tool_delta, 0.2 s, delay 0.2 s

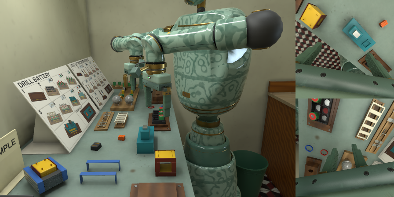R -61 244 1015, -3 100 5, -86 0 -52, 35. L 23 238 681, 0 100 0, -47 0 88, 110. Base. Camera 1198, -1 29 96, 100 3 0

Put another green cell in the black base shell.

R431506501500498534500 L500500500500500500500 B500500500
